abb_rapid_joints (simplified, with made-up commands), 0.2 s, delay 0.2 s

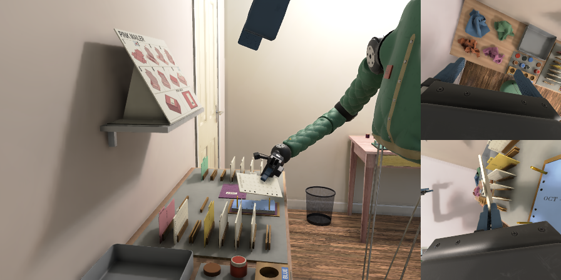R joints -8 63 -31 123 -52 19 -27, 511 -218 151, 42 87 -27, 32 -42 -85, 4. L joints 33 110 -29 104 105 -70 7, 586 761 605, 36 2 -93, 4 -100 0, 110. Torso joints 869. Base. Camera 599 1050 573, 9 -97 -21, -100 -9 -1
T_ROB_R: MoveAbsJ [-8.2,63.5,-31.5,123.1,-52.2,18.9,-26.8], v10, fine, tool0;
T_ROB_R: g_MoveTo 3.9;
T_ROB_L: MoveAbsJ [32.8,110.4,-28.8,104.4,105.2,-69.7,7.0], v10, fine, tool0;
T_ROB_L: g_MoveTo 110.0;
Set_torso [869.4];
Set_base [0.0,0.0,0.0];

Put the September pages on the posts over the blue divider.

T_ROB_R: MoveAbsJ [-20.6,57.7,-18.4,120.3,-39.5,19.3,-28.3], v300, fine, tool0;
T_ROB_R: g_MoveTo 0.1;
T_ROB_L: MoveAbsJ [32.6,110.3,-28.6,104.3,105.1,-69.8,7.0], v10, fine, tool0;
